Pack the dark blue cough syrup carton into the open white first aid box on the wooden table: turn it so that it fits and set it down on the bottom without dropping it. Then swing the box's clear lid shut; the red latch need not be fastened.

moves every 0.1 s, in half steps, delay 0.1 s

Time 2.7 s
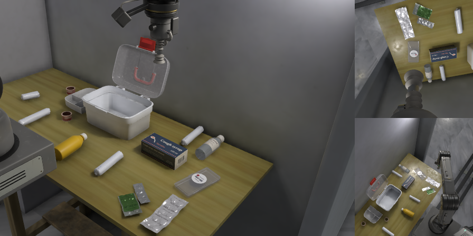C531 R496575431500600500419500559040e410509433

hold
B500495500
B500482500
B500467500
B500460500
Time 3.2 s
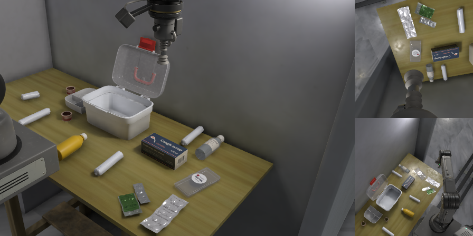C531 R500574428500600500419500559040e413509431

B500466500
B500480501
hold
hold
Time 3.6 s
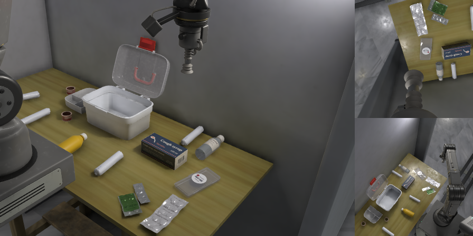C531 R511575421500600500419500559040e424509423

hold
hold
hold
R499502501
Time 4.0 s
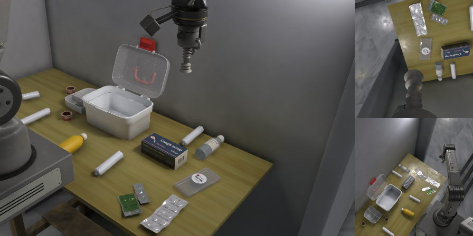C531 R510575421500600500419500559040e424509423

R500508508500502500500
R498516518500504500500
R495530538500506500500
R492544555500510500500
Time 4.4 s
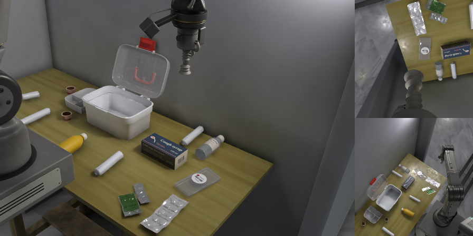C531 R510577424500600500420500561040e424509424

R490556568500514500500
R490562573500514500500
R488564575500514500500
R487564576500514500500
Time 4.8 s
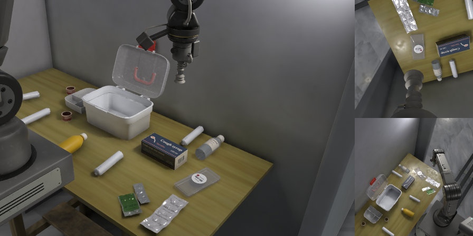C531 R507590439500600500427500568040e426510428

R488564578501514499500
R488564578501516499500
R488564575500516500500
R488566575500514500500
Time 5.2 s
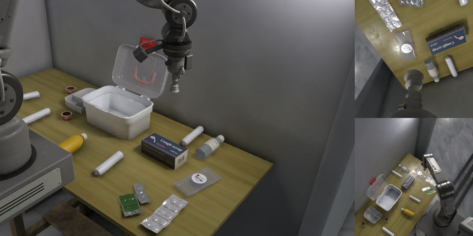C531 R505604456500600500435500576040e429513437

R489570572500514500500
R490572568501516501500
R492576561503516500500
R492582555501516499500
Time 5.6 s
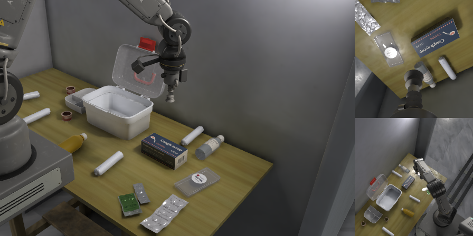C531 R503620472499600500445500583040e434519450

R492586549500518500500e523546561
R493588542500518500500
R495584532501516499500
R495574524501514499500
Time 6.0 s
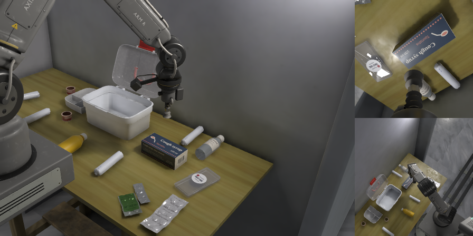C531 R501639482500600500456500590040e440528463

R498552516500510500500
R500532508500506500500
R500514503
hold
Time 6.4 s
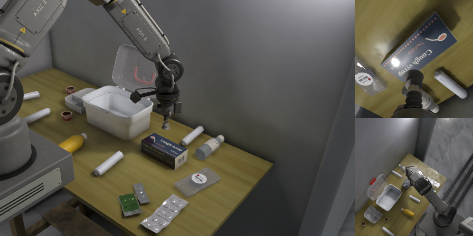C531 R501649485500600500462500593040e444536468

hold
hold
R500510500500500500460
R499522501
R500542503
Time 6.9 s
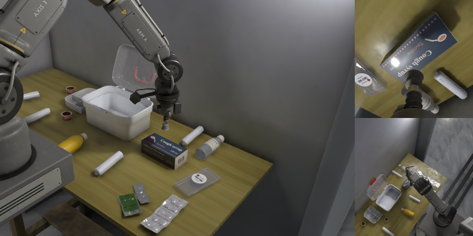C531 R501650485500600500462500592040e444536469

R500556503
R500554503
R499544501
R499530501
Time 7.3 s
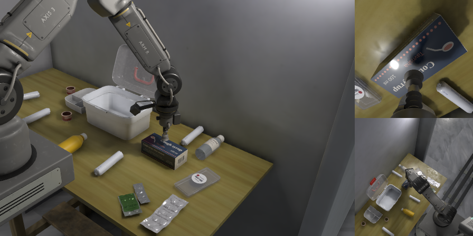C531 R501661486500600500462500593000e449543472

R500520500
hold
R500504500
hold
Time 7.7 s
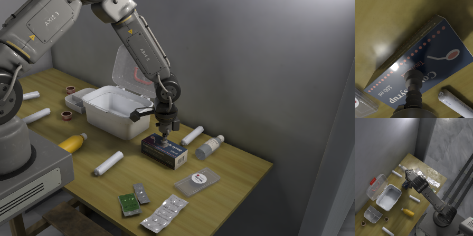C531 R500665486500600500462500592000e451545473

hold
R500494500
R500482500
R500460500
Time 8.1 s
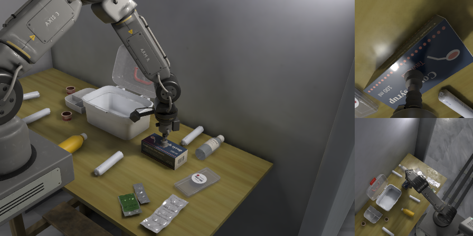C531 R500665486500600500462500592000e450545472

R500438500
R496418504500498500500e459454486
R490408510500496500500
R486410514500496500500
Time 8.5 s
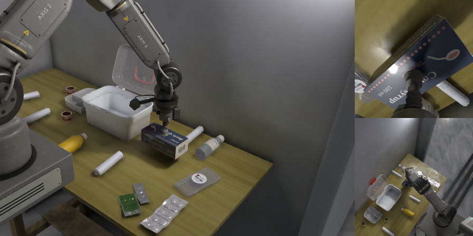C531 R500652486500600500461500592000e445537470

R485422517500494500500
R488446514
R491466508499498501500
R497484503
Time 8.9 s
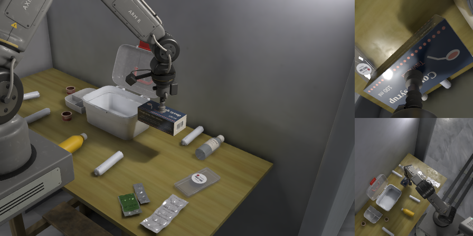C531 R497636489501600500458500591000e436529465

hold
R500500500
hold
hold
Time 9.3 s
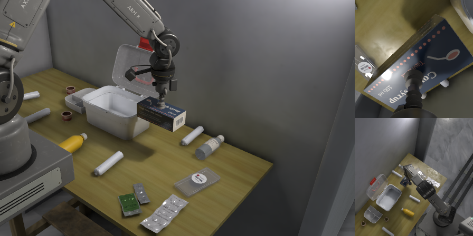C531 R497634490500600500458500591000e435528465

hold
R493498510
R480498522
R461498540
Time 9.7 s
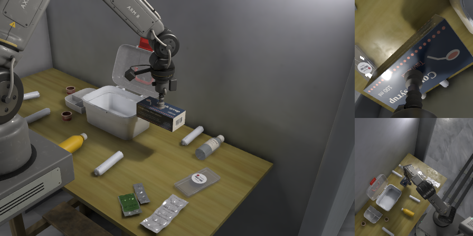C531 R496634491500600500458500591000e435528465

R445498555
R433496569
R428496575500498500500
R426496576
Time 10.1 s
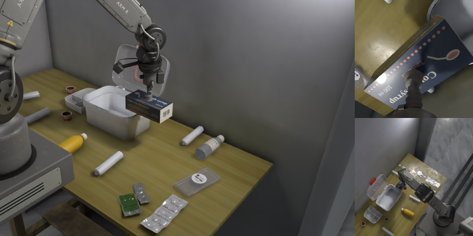C531 R485633502500600500458500591000e428527468

R428498578e456510523
R428502575e456516526
R429510573
R442532561
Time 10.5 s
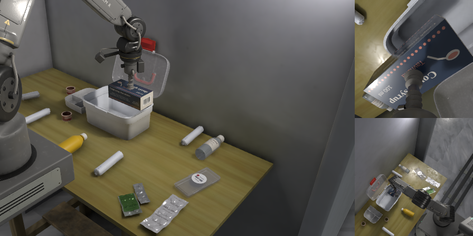C531 R469633519500600500457500590000e418530473

R455556546
R474572528
R490580513
R499580501
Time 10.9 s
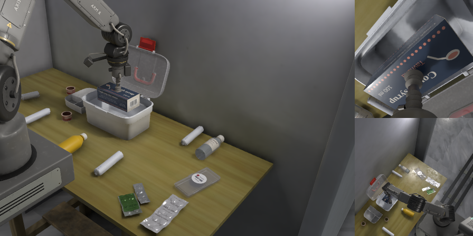C531 R458644530500600499457501590000e415538481

R500576500
R500558500
R501540499
R499526499
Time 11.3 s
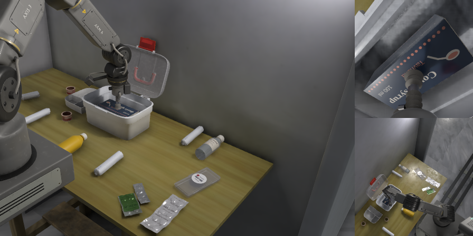C531 R458661530500600500457500590000e419547487

R500518500
R500508500
hold
hold
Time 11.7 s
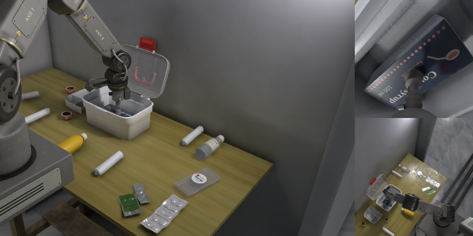C531 R458664530500600500457500590000e420549488

hold
R500504500500500500530
R500502500
hold
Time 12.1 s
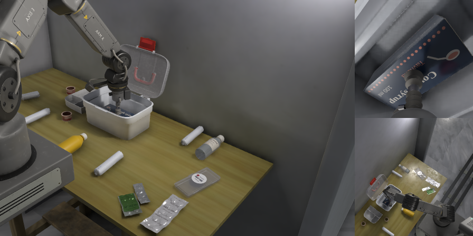C531 R458665530500600500457500590000e420549488

hold
hold
hold
hold
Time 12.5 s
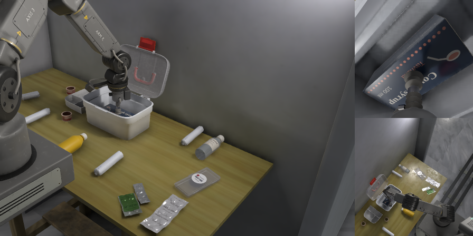C531 R458665530500600500457500590040e420549488

R500498500
R500494500501500499500
R500486500506500497500
R501472501511502495500
R504454504519504491500
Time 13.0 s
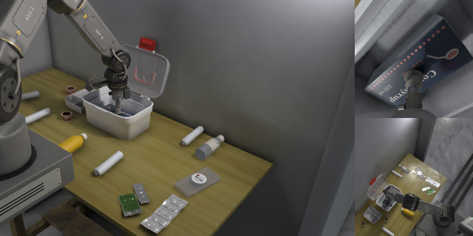C531 R458663530501600502457499590040e419547487

R504440507523504486500
R503434509527504485500
R502436517530506485500
R504442524530506482500
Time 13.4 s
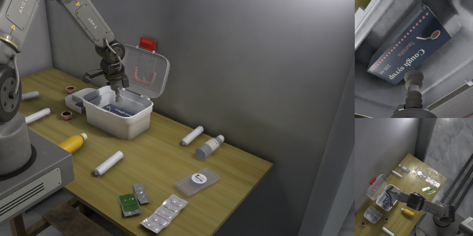C531 R459651532510598519459487590040e417536479

R504450530530506482500
R502456537530506485500
R503460541530506485500
R502464545530504482500
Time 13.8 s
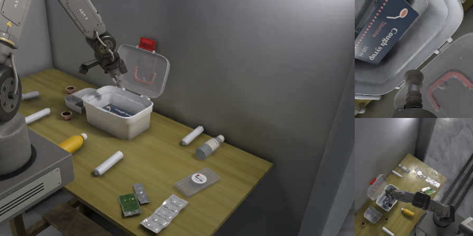C531 R460640538524589540461471587040e417529472

R502466545530504482500
R502466545531506484500
R500466547531506484500
R500466547531504484500
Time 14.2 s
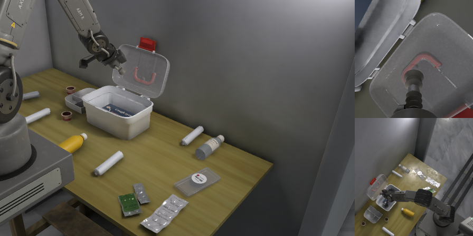C531 R460632548536574557460457581040e422527469

R505472548529504484500
R509478550529506484500e517522520
R513488548530504485500e521530527
R520500544527504485500e518538533
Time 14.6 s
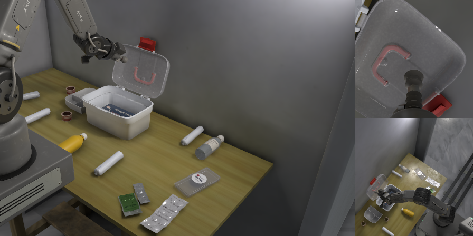C531 R461625559547554570457445571040e425530472

R518508536521504488500
R514508526514502492500
R510504513507500496500
R504502504
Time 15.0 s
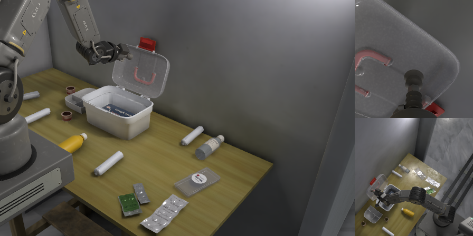C531 R465626567553538576453438563040e428537478

hold
hold
R503502506500500500460
R505504511
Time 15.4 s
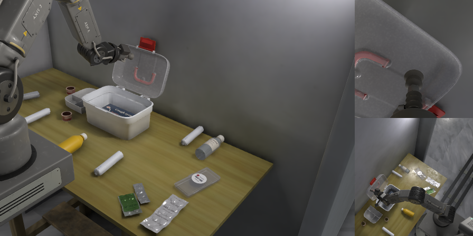C531 R465626567553537577452438562040e428538478

R507508516
R508506517
R508506514
R507504510
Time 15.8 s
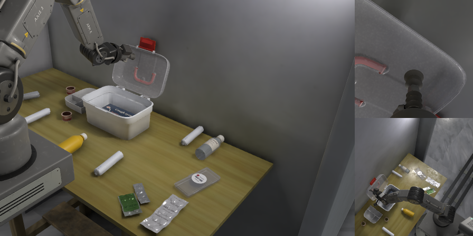C531 R467628570553537577453438562000e429541480

hold
hold
R500500500500500500500
hold
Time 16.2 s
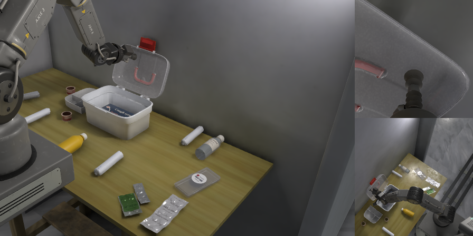C531 R468628572553536577453438562000e429542481

R499498499501500499500
R496494493507500496500
R493490487513500490500
R489488483517502489500
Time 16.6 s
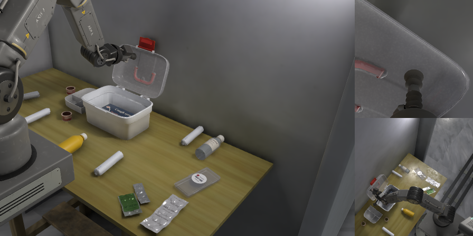C531 R467627571554531578451436559000e430542481

R485486478522500485500
R484486477524500482500
R482486476526500481500
R481488474527500482500
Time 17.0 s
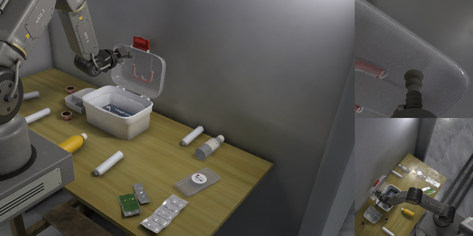C531 R464624566556511582443434548000e429543482

R481490471527500482500
R481492471527502482500
R482494473524502482500
R485496478520500486500
